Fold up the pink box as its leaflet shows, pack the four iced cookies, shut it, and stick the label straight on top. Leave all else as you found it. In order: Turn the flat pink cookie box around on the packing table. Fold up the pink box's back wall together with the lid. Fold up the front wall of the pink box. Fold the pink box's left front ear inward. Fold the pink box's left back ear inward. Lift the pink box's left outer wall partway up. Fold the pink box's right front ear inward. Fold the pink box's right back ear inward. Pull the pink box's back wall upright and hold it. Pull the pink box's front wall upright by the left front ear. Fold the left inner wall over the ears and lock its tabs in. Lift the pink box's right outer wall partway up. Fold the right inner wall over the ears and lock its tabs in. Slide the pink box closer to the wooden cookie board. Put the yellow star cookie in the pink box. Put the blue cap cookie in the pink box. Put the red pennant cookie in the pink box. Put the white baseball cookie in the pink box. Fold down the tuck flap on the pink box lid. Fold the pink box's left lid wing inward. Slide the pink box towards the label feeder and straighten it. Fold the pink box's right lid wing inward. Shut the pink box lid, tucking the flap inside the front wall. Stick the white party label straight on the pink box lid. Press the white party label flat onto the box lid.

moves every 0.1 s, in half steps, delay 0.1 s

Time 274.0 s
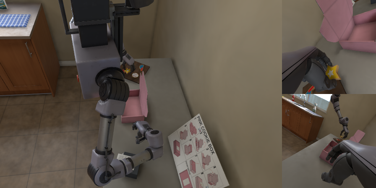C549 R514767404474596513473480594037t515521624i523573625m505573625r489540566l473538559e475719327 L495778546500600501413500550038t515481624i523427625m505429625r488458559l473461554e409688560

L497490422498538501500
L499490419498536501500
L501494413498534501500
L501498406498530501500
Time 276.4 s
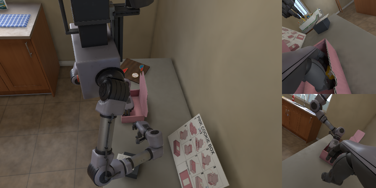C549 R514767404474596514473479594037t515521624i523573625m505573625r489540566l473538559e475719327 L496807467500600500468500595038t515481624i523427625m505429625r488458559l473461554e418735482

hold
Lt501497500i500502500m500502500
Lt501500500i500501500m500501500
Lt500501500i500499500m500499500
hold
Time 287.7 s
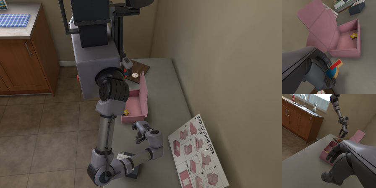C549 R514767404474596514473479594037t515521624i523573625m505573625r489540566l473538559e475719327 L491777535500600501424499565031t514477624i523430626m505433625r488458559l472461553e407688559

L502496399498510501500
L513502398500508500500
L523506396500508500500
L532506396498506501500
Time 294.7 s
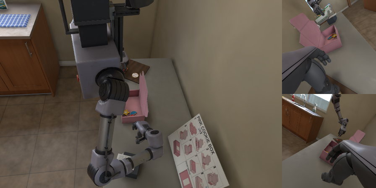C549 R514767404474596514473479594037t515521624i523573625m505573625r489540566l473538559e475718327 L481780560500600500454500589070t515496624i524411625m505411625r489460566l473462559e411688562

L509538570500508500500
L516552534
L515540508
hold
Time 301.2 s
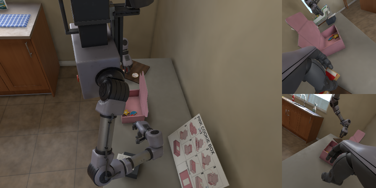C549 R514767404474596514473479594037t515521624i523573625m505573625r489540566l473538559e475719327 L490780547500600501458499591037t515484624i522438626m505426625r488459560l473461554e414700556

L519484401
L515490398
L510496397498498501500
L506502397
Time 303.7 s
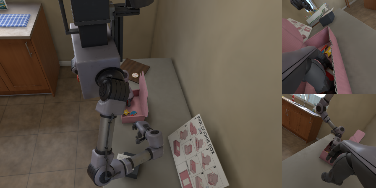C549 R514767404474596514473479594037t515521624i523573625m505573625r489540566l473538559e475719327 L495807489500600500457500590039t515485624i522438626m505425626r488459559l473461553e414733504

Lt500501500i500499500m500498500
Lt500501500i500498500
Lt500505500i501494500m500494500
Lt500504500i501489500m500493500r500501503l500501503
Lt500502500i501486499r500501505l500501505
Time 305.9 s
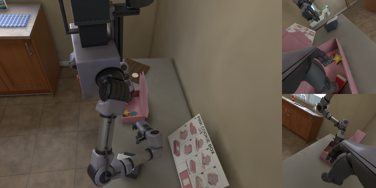C549 R514767404474596514473479594037t515521624i523573625m505573625r489540566l473538559e475719327 L495783491500600500456500590065t515493624i524413625m505413625r489460566l473462559e409727517

L500464568500492500500
L500480589500488500500
L502492599500486500500
L502500601500486500500
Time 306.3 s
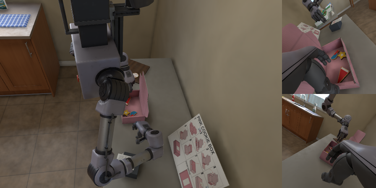C549 R514767404474596514473479594037t515521624i523573625m505573625r489540566l473538559e475718327 L495776506500600500450500587070t515496624i524411625m505411625r489460566l473462559e409714540

L504502600500486500500
L510504599502484499500
L517508598502482499500
L525512596502482499500
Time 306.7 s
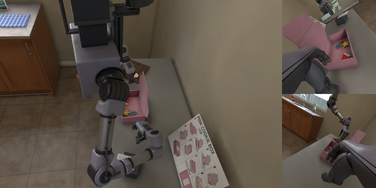C549 R514767404474596514473479594037t515521624i523573625m505573625r489540566l473538559e475718327 L496776526499600500442500581070t515496624i524411625m505411625r489460566l473462559e410704551

L532516596500480500500
L537518594500480500500
L539520593502478499500
L540520590502478499500
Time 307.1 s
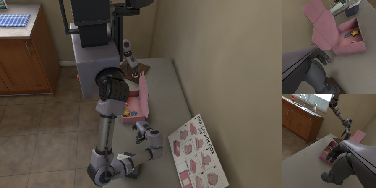C549 R514767404474596514473479594037t515521624i523573625m505573625r489540566l473538559e475718327 L504779549500600499429500570070t515496624i524411625m505411625r489460566l473462559e418706554

L537526580502482499500
L527540554503488501500
L512552523503494501500
L504536503
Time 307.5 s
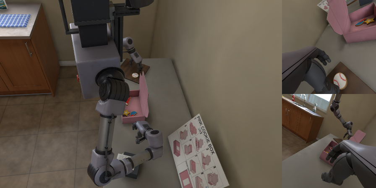C549 R514767404474596514473479594037t515521624i523573625m505573625r489540566l473538559e475718327 L510785563500600500421500562070t515496624i524411625m505411625r489460566l473462559e425712552

L500514500
L501502502500500500500
hold
hold
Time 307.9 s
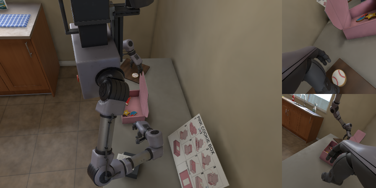C549 R514767404474596514473479594037t515521624i523573625m505573625r489540566l473538559e475719327 L511789564500600500421500561070t515496624i524411625m505411625r489460566l473462559e427715550

hold
hold
L500526500
L500554500
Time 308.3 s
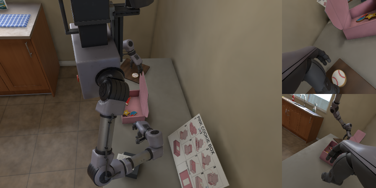C549 R514767404474596514473479594037t515521624i523573625m505573625r489540566l473538559e475719327 L511792564500600500421500561070t515496624i524411625m505411625r489460566l473462559e428716549

L499560498
L499550498
L499538503
L500528500
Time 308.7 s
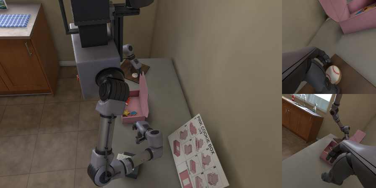C549 R514767404474596513473480594037t515521624i523573625m505573625r489540566l473538559e475719327 L511803564500600499421500561070t515496624i524411625m505411625r489460566l473462559e433722544

L500514500
hold
hold
hold
Lt500498500i500503500m500502500
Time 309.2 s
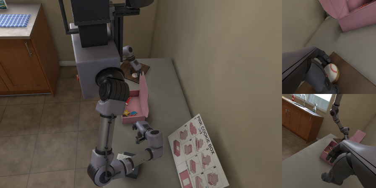C549 R514767404474596514473479594037t515521624i523573625m505573625r489540566l473538559e475719327 L511804564500600500421500561070t515496624i524411625m505411625r489460566l473462559e434723544

Lt500495500i499506500m500505500
Lt500495500
Lt500495500i499506500m500505500
Lt500496500i499505500m500505500
Lt500496500i500505500m500505500
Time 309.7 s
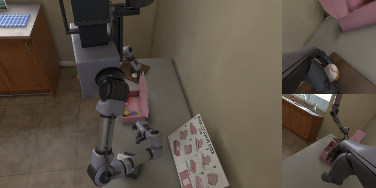C549 R514767404474596514473479594037t515521624i523573625m505573625r489540566l473538559e475719327 L511804564500600500421500561056t515489624i524420625m505417625r489460566l473462559e434723544

Lt500496500i500505500m500505500
Lt500496500i500505500m500505500
Lt500501500i500499500m500505500
Lt500497500i500501500m500501500
Lt500493500i500502500r500500497l500500498
hold
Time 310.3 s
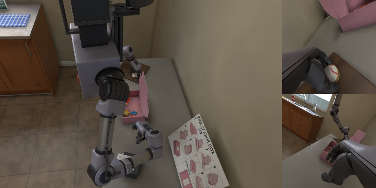C549 R514767404474596514473479594037t515521624i523573625m505573625r489540566l473538559e475719327 L511804564500600500421500561052t515489624i523422625m505422625r489460566l473462559e434723544

Li500503500m500502500r500500497l500500497
Lm500503499r500500497
Lt501494499i500504499m500504499l500500498
Lr500499497l500499498
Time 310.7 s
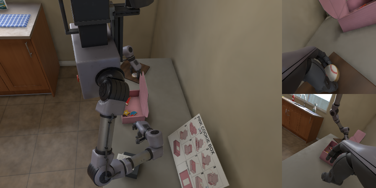C549 R514767404474596514473479594037t515521624i523573625m505573625r489540566l473538559e475719327 L511804564500600500421500561051t515487625i523422626m505421625r489460562l473462556e434723544

hold
hold
hold
hold
L502474499
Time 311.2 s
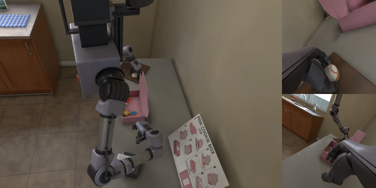C549 R514767404474596514473479594037t515521624i523573625m505573625r489540566l473538559e475719327 L511804564500600500421500561050t515487624i523423625m505421625r488459559l473461554e434723544

L499444498
L485424494500502500500
L471420484500506500500
L465440469500510500500
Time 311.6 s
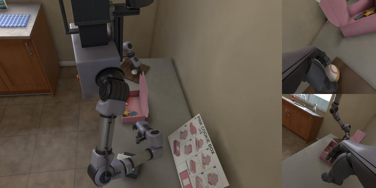C549 R514767404474596514473479594037t515521624i523573625m505573625r489540566l473538559e475719327 L509792563500600500422500562050t515487624i523423625m505421625r488459559l473461554e428718548

L466468459498514501500
L468480454498516501500
L467480452498516501500
L458474436499522498500
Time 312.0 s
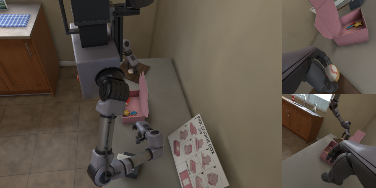C549 R514767403474596514473479594037t515521624i523573625m505573625r489540566l473538559e475719327 L501785554499600501428499570050t515487624i523423625m505421625r488459559l473461554e418708552

L452472417499530498500
L456472406498532501500
L467476406498530501500
L483480405498528501500
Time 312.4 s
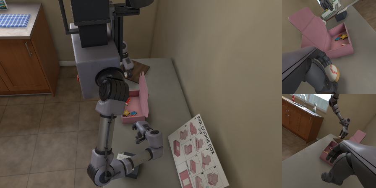C549 R514767404474596514473479594037t515521624i523573625m505573625r489540566l473538559e475719327 L492779537500600501444499583050t515487624i523423625m505421625r488459559l473461554e411699555

L495488403498524501500
L515496401500518500500
L532502403500512500500
L547506402498510501500
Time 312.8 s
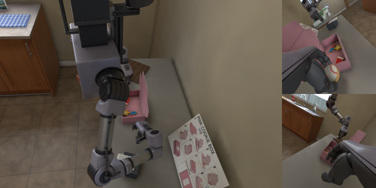C549 R514767404474596513473480594037t515521624i523573625m505573625r489540566l473538559e475719327 L493777513500600501459499591050t515487624i523423625m505421625r488459559l473461554e410713542

L556508401498510501500
L559510404498510501500
L554514411498508501500
L540526426500506500500
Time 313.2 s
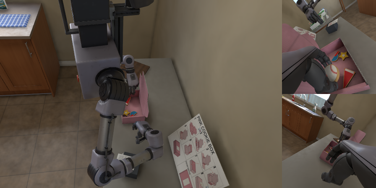C549 R514767404474596513473480594037t515521624i523573625m505573625r489540566l473538559e475719327 L504779495500600500465500594050t515487624i523423625m505421625r488459559l473461554e418730522

L521540446500506500500
L509556466
L505570484
L502572495
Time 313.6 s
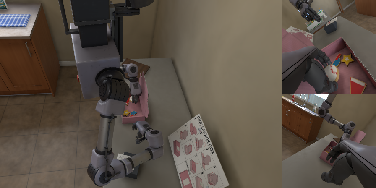C549 R514767403474596513473480594037t515521624i523573625m505573625r489540566l473538559e475719327 L508789484499600500468500595050t515487624i523423625m505421625r488459559l473461554e426738502

L500568500
L498552501
L498540501
L500530500
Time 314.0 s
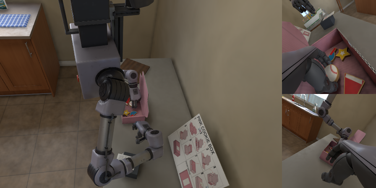C549 R514767404474596514473480594037t515521624i523573625m505573625r489540566l473538559e475719327 L508802484499600500468500595050t515487624i523423625m505421625r488459559l473461554e428739499

L500526500
L501516502
L500506500
hold
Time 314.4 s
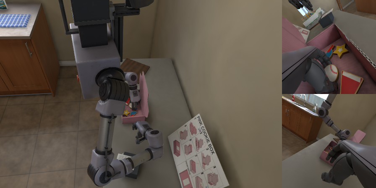C549 R514767404474596514473479594037t515521624i523573625m505573625r489540566l473538559e475719327 L508807484500600500468500595050t515487624i523423625m505421625r488459559l473461554e429739498

L500500500
Lt500495500i500502500m500502500l500500499
Lt500498500i500501500m500501500l500500499
Lt500501500i500499500m500499500l500500501
Ll500500501
Lt500501500i500499500m500499500
Lt500501500i500499500m500499500
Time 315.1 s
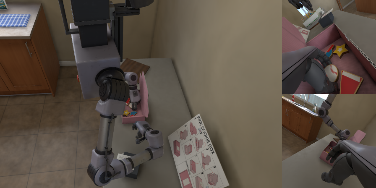C549 R514767404474596514473479594037t515521624i523573625m505573625r489540566l473538559e475719327 L508807484500600500468500595053t515489624i523422625m505420625r488459559l473461554e429739498

Lt500503500i500497500m500496500
Lt500505500i501493500m500493500r500501502l500500501
Lt500503500m500492500r500501504l500501503
Lm500494500r500501505l500501504
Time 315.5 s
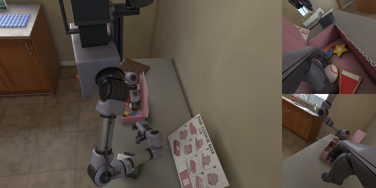C549 R514767404474596514473479594037t515521624i523573625m505573625r489540566l473538559e475719327 L508807484500600500468500595059t515492624i524418625m505417625r488459560l473461555e429739498

Li500498500m500496500r500500504
Ll500500502
L500498500m500501500
L499482498m500503500r500500501
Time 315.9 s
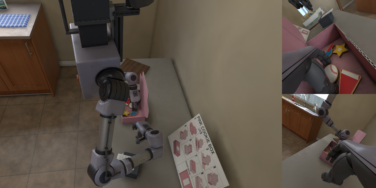C549 R514767404474596514473479594037t515521624i523573625m505573625r489540566l473538559e475719327 L508807484500600500468500595066t515493624i524414625m505411625r489460565l473462559e429739498

L494466494499502503500
L482468480496504509500
L470480466492506515500
L461490453490508519500
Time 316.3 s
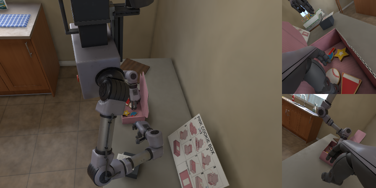C549 R514767404474596514473479594037t515521624i523573625m505573625r489540566l473538559e475719327 L506801482497600499470500595065t515493624i524414625m505414625r489460566l473462559e427739497

L455494447489508522500
L456500449489508522500
L463504456490506519500
L474514473493504513500
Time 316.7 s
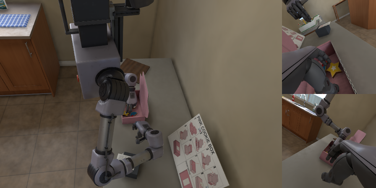C549 R514767404474596513473480594037t515521624i523573625m505573625r489540566l473538559e475719327 L497800471482598493475503597065t515493624i524414625m505414625r489460566l473462559e427739490

L484522488497502506500
L494528497
L497528499
L499518498
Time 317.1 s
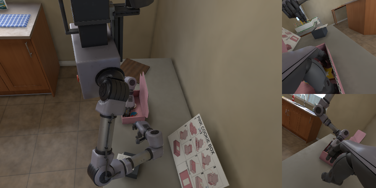C549 R514767404474596514473479594037t515521624i523573625m505573625r489540566l473538559e475719327 L492804468476597490476504597065t515493624i524414625m505414625r489460566l473462559e427739487

hold
Lt500499500
hold
hold
L500502504
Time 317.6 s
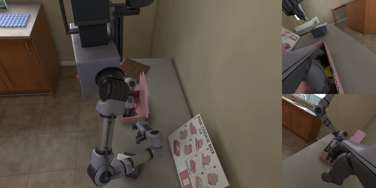C549 R514767404474596514473479594037t515521624i523573625m505573625r489540566l473538559e475719327 L492806467476597490476504597064t515493624i524414625m505414625r489460566l473462559e427739487

L502502508
L504502512
L504502512
L504502512
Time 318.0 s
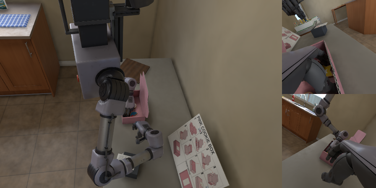C549 R514767404474596514473479594037t515521624i523573625m505573625r489540566l473538559e475719327 L493806469476597490476504597063t516491624i524414625m505414625r489460566l473462559e428739488

L504498512t498502500
L504478507
L505454504
L505434504t500501500
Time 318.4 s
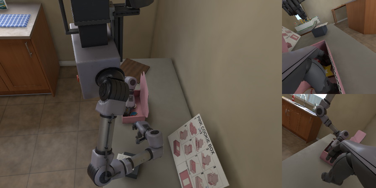C549 R514767404474596514473479594037t515521624i523573625m505573625r489540566l473538559e475719327 L493805471476597490476504597064t515492624i524414625m505414625r489460566l473462559e428739490

L505422509
L507420512t501500500
L507424512
L504454507
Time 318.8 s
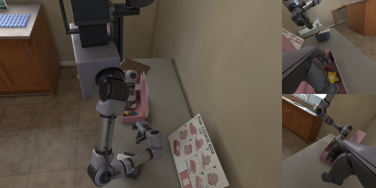C549 R514767404474596514473479594037t515521624i523573625m505573625r489540566l473538559e475719327 L495789472476597490476504597064t515493624i524414625m505414625r489460566l473462559e426739492

hold
hold
hold
L498474533499496503500t500498500i500503500m500502500
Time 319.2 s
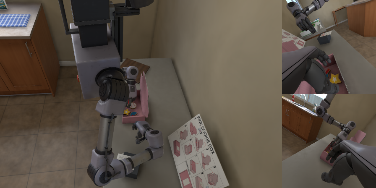C549 R514767404474596514473479594037t515521624i523573625m505573625r489540566l473538559e475719327 L495783473476597490476504597064t515493624i524414625m505414625r489460566l473462559e427739494

L494452569499490503500t500494500i499506500m500505500
L496456593496480502500t500491500i499509500m500508500
L499474594493468504500t500489500i499505500m500510500
L499482591494464506500t500496500i500505500m500504500
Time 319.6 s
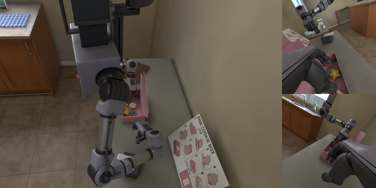C549 R514767404474596514473479594037t515521624i523573625m505573625r489540566l473538559e475718327 L495776485476596487469505595054t515488624i524420625m505418625r489460566l473462559e424736511

L499484594494462506500t500497500i500505500m500504500
L500486596494462506500t500497500m500503500
L501486598494462506500i500501500m500502500r500500499
L501484595494462506500t499500500i500501500r500501500
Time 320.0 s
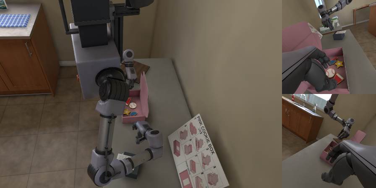C549 R514767404474596514473479594037t515521624i523573625m505573625r489540566l473538559e475718327 L495772504477594475444508583041t515481624i523426625m505425625r489460566l473462559e417722536

L500486589496464505500t499500500r500500501
L500492555498478501500t500495499i500503500m500502500r500500499l500500499
L499500519500492500500t500499500i500500501m500501500r500499500l500500501
L500502500500498500500t501497500i500501500m500501500l500500501
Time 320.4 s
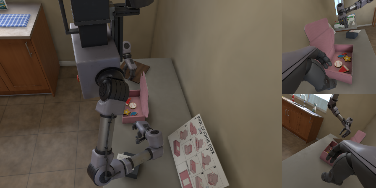C549 R514767404474596514473479594037t515521624i523573625m505573625r489540566l473538559e475718327 L495768521480592467426508567038t515479624i523427625m505426625r489460566l473462559e413707550

Lt500502500i500499500r500500501
hold
R500490500e500490500 L500490500t500502500e500490500
R500472500e500474500 L500474500e500474500
